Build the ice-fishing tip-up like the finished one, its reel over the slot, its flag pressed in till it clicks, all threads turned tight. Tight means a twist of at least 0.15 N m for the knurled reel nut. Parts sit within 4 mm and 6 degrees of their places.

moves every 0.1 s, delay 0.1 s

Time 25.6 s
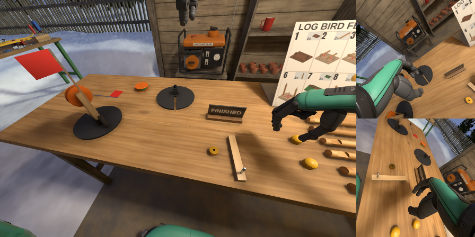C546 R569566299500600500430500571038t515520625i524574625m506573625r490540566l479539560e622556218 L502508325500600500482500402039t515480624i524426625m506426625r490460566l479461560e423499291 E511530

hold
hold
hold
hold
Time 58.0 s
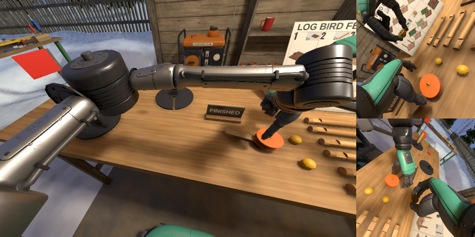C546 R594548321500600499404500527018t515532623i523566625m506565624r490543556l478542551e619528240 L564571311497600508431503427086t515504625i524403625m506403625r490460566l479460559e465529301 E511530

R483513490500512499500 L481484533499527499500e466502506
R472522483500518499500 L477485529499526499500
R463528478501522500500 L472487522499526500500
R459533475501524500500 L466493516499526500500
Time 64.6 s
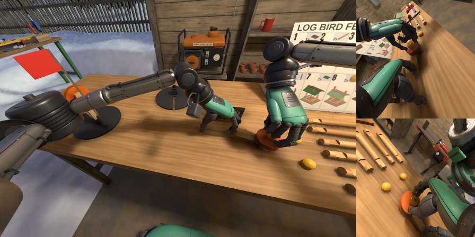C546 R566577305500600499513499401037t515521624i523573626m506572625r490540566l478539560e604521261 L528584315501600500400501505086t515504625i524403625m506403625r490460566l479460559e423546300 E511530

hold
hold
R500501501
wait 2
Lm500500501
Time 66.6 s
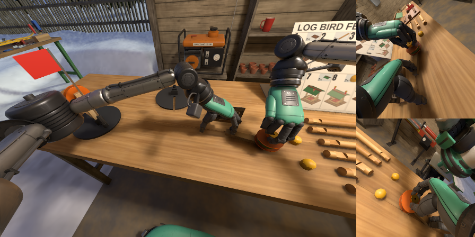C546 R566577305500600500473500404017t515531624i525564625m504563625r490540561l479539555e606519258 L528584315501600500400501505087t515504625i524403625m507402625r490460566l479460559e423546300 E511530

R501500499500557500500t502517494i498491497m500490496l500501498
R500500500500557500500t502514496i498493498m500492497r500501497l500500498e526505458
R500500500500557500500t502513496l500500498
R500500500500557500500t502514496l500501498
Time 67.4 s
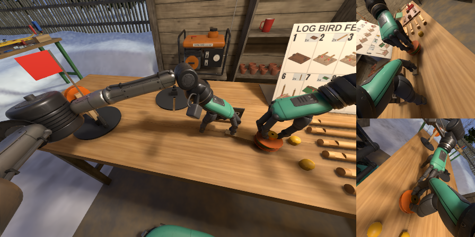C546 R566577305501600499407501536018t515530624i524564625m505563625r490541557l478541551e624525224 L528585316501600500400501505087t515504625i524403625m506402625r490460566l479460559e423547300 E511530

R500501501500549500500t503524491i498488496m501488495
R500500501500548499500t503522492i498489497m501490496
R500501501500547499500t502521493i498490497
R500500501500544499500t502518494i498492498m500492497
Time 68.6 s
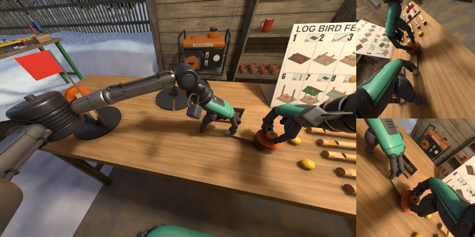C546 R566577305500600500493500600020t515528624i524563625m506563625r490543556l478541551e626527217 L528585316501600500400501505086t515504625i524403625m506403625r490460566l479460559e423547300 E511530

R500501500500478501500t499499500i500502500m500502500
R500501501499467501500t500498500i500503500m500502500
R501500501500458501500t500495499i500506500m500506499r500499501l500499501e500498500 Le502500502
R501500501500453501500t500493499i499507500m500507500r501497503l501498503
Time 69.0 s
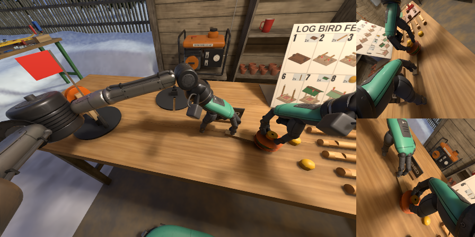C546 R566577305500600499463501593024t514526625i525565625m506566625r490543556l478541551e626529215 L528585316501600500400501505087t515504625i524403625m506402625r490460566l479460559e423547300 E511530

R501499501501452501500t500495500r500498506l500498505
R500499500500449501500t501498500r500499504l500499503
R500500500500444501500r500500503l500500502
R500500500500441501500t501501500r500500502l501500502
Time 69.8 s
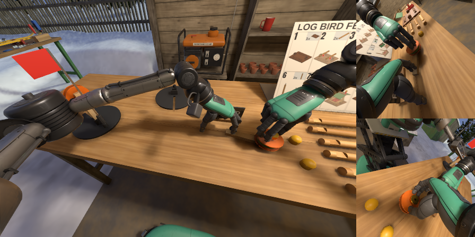C546 R566576305500600500407500462036t515521624i524572625m506572625r490540563l479539557e619524241 L528584315501600500400501505086t515504625i524403625m506403625r490460566l479460559e423546300 E511530

R500500500500440499500r500500502l500500502e471492540
R500500500500440499500e473492532
R500500500500440499500e475490526
R501500500500453499500e482486515
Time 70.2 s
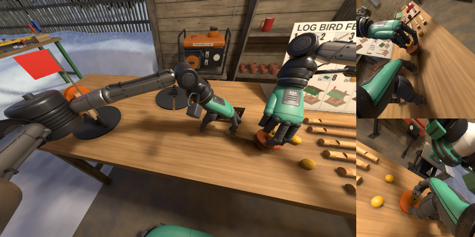C546 R566577305499600500481500402036t515521624i524572625m506572625r490540566l478539559e605520260 L528584315501600500400501505087t515504625i524403625m506403625r490460566l479460559e423546300 E511530

R501500500499476499500
hold
Lm499501500
R501500500
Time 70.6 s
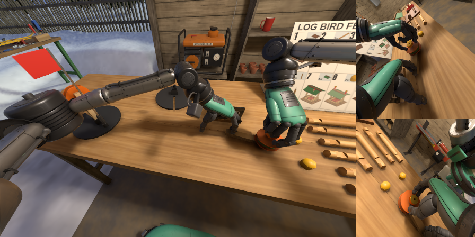C546 R566577305499600499513499401036t515521624i524572625m506572625r490540566l478539559e602517261 L528584315501600500400501505086t515504625i524403625m506403625r490460566l479460559e423546300 E511530

Rt500505500i500495500m500495500
Rt500510500i500491500m500490500
Rt501512498i499495499m500495498r500500499l501500499
Rt499500500i500499500m500499500r500500501l501500500 Lm500501501
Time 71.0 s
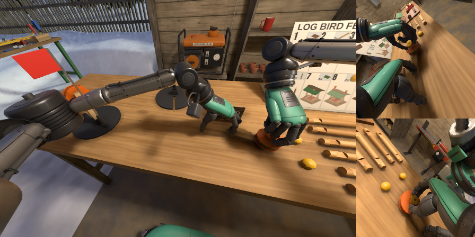C546 R566576304500600499513499401024t515527624i524566625m506566625r490540566l478539559e603517261 L528584315501600500400501505087t515504625i524403625m506402625r490460566l479460559e423546300 E511530

Rt499500500i500499500m501500500
Rt501519495i499490498m500490498r500500499l500500499
Rt504537484i498481494m499481492r500500497l500500497
Rt507546474i497477490m498477488
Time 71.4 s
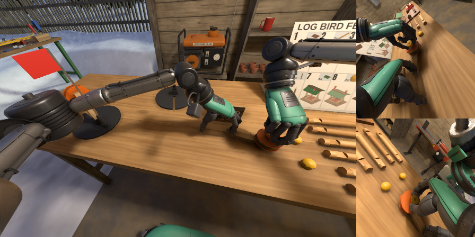C546 R566577304500600499513499401020t515529624i524564625m506565625r490540565l479539559e603517261 L528584315501600500400501505087t515504625i524403625m506402625r490460566l479460559e423546300 E511530

R500500500500512500500t506543476i497479491m499478489r500500497l501500497
R501500500501534499500t506540479i496478491m502481491r500500497e510500490 Lm500501501
R501499500501551499500t504536482i495478491m505485493l501501498
R502500500500557499500t503531486i495482494m501486494r500500497l500500498e523505475
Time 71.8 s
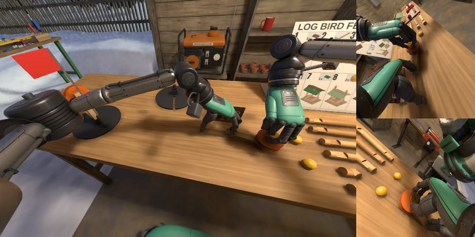C546 R566576305500600500481500402015t515532623i527563625m505561624r490540562l479539555e604517260 L528584315501600500400501505087t515504625i524403625m506402625r490460566l479460559e423546300 E511530

R502500500500557500500t502524490i495486495m501490496l500500498e525503469
R501500500500557500500t502516495i495490497m501494498r500501497l500500498
R501500500500558500500t501511497i496492498m501496499r500501497l500501498e527505456
R500500500500558500500t501507498i496494498m501498499
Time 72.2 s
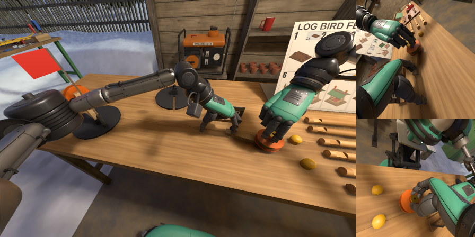C546 R566576305501600500415500448017t515531624i525564625m505562624r490540558l479540553e614519247 L528584315501600500400501505087t515504625i524403625m507402625r490460566l479460559e423546300 E511530

R500501500500557500500t500506498i497494498m501499500r499501498l500501499e521506452 Lm499502501
R500501500500556500500t500508498l500501499
R500500501501555499500t500515496i497490497m501496499r499502500
R500501501500552499500t502524491i497486495m501491496l500501500 Lm500501501
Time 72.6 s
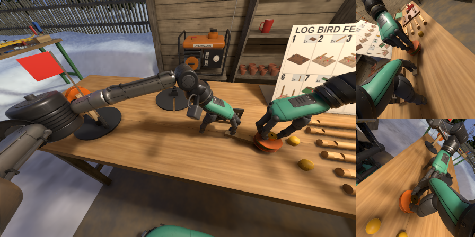C546 R567578305500600499404501529019t515530624i524564625m505562624r490541556l478541551e623523228 L528585316501600500400501505086t515504625i524403625m506403625r490460566l479460559e423546300 E511530

R500501501500550500500t503529489i497484495m500489496r500501500
R500501501500549500500t503528489r500501499
R500501501500548499500m500490496
R500501501500548499500t503525490i497487495m501491496 Lm501501501
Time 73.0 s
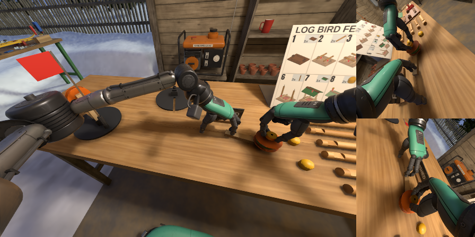C546 R567578305500600500448500585017t514530624i524563625m505561624r490543556l478542551e626527215 L528585316501600500400501505086t515504625i524403625m506403626r490460566l479460559e423546300 E511530

R500501501500543499500t502521492i497489496m501493497
R500500502500526499500t502519494i497490497m501494498
Rt502518494m501495498
Ri498490497m501494498
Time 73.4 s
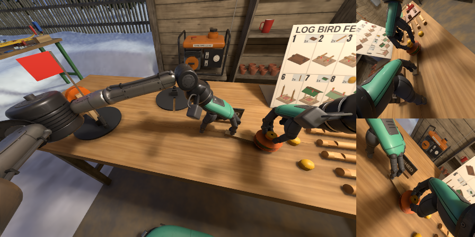C546 R566577305499600501493499600018t513530624i524563625m505562625r490543556l478542551e626526216 L528585316501600500400501505086t515504625i524403625m506403626r490460566l479460559e423546300 E511530

R501501500
Rt502511497i498493498m500496499
R500501500500498500500t500503500i499498500m500499500
R500501500499494500500t500499500i499501500m500501500 Lm500501500
R501501500499486500500t500499500i500502500m500502500 Lm499500500
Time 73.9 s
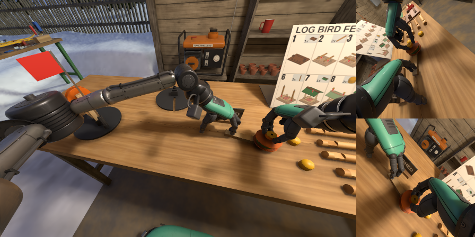C546 R566578305500600501492499600019t514529624i524564625m505563625r490543556l478542551e626526217 L528585316501600500400501505086t515504625i524403625m507403626r490460566l479460559e423546300 E511530

R500501501499476500500t500498500i500502500m500502500
R500501500500465501500t499498500i500502500m500503500
R500500500500457501500t500494500i500506500m500507500r500499502l500499501
R500499501500453501500t500494500m501508500r500500504l501498505
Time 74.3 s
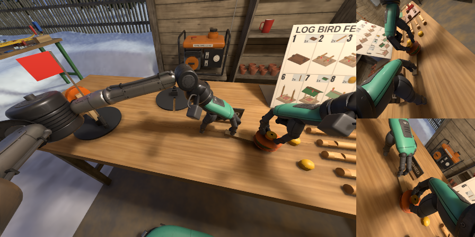C546 R566578305500600499460501592024t514527624i524566626m505566625r490543556l478542551e626528215 L528585316501600500400501505086t515504625i524403625m506403625r490460566l479460559e423546300 E511530

R500499501501452501500t501496500m501505500r500498506l500499503
R500500501500448501500r500499503l501499505
R500500500500443501500r500497504l501499504e492490540 Lm500500501
R500500500500440501500r500498503
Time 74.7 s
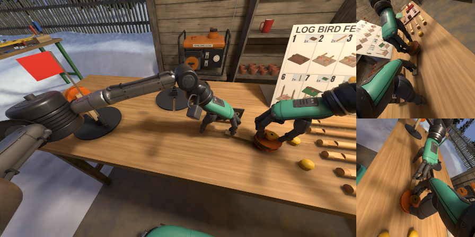C546 R567578305501600499410501544036t515522624i524572626m506573625r490541561l478540555e625527223 L528585316501600500400501505086t515504625i524403625m506403625r490460566l479460559e423546300 E511530

R500499501500440501500r500499503l500499502
R499499501500440501500r500500502l500500501e477493552
R500500500500440501500l500500501
R500500500500439500500r500501501e472494544
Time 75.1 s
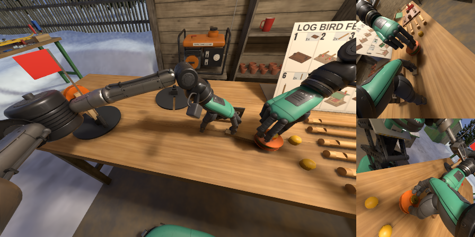C546 R566577305500600501414500449036t515521624i524572626m506573625r490540565l478539559e615522247 L528584315501600500400501505086t515504625i524403625m507403625r490460566l479460559e423546300 E511530

R500501500499439500500
R501500500500440499500e474494531
R501500500500441499500e476487523
R501499500500457499500e482484514
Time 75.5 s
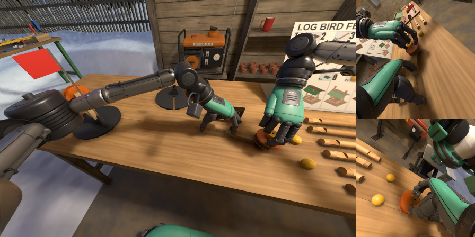C546 R566577305499600500474500403036t515521624i524572626m506573625r490540566l478539560e607521258 L528584315501600500400501505086t515504625i524403625m507403625r490460566l479460559e423546300 E511530

R501500500500480499500
R501500500
hold
Ri499498500
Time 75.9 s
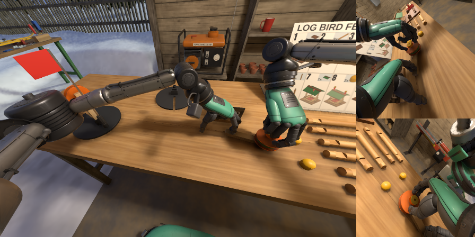C546 R566577305499600500513500401036t515521624i524572626m506573625r490540566l478539560e603517261 L528584315501600500400501505086t515504625i524403625m506403625r490460566l479460559e423546300 E511530

Rt500504500i499494500m500494500
Rm500490500
Rt500504500i500494500m500496500
Rt500504500i500495500m500496500
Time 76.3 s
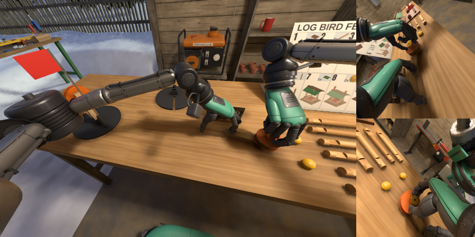C546 R566577305500600500513500401028t515524624i523567626m506568625r490540566l478539560e603517261 L528584315501600500400501505086t515504625i524403625m506403625r490460566l479460559e423546300 E511530

Rm500498500
Rt500504500i500499499
Rt501510498i499494498m500496498
Rt503525491i498486495m499489495r500500497l501500498 Lm499499500
Rt505537483i497479492m499482491
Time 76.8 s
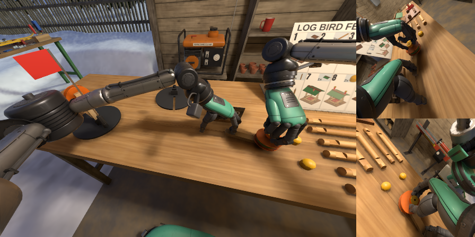C546 R566577305500600500513500401022t515527624i524564625m506564625r490540566l478539560e603517261 L528584315501600500400501505086t515504625i524403625m506403625r490460566l479460559e423546300 E511530

R500500500499501500500t504535484i497481493m499484492r500500497l501500497
R500500500500517500500t504533486i497481493m500484493r500500497l501500497 Lm499500501
R501500500500539499500t503528489i498483494m500486494e512504489
R501500500500552499500t502521493i498486496m501489496r500500497l500500498
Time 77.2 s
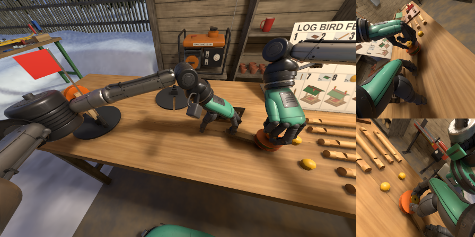C546 R566577305500600500495500400018t515530624i523563625m505563624r490540562l479539556e605518259 L528584315501600500400501505087t515504625i524403625m506402625r490460566l479460559e423546300 E511530

R501500500500556500500t502519494i498488497m500491497r500500497l500500498e523503474
R501500500500557500500t503517495i498490497m500492497l500500498
R501500501500557500500t503515495i498491497m500493497r500501497l500501498e526503462 Lm500500501
R501501501501557500500t503511497i498493498m500495498l500501498
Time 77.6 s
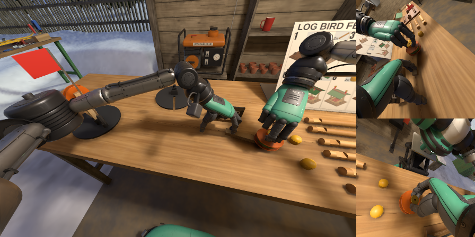C546 R566576304500600499431500427019t514529624i524562626m506564625r490540559l479539554e612519251 L528584315501600500400501505087t515504625i524403625m506403625r490460566l479460559e423546300 E511530

R501501500501557499500t503509498
R500501500500557499500t503511497m500494498r500501499l500501499e521507451
R501501500500557500500t503516495i498491497m500492497
R501501500501555500500t503518495i498490497m500492497r499502499l500501499
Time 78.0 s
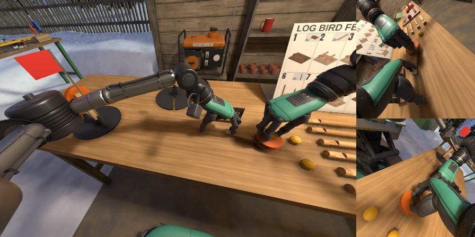C546 R566577305501600499400501502020t514528624i524562626m506564625r490541557l478540552e622522232 L528585315501600500400501505087t515504625i524403625m506402625r490460566l479460559e423546300 E511530

R501501500501552499500t503519494i498489496m500491497
R500501500500549499500t504521493i498487496m500490496
R500501500500548499500
R500501500501548499500i498488496 Lm500501501
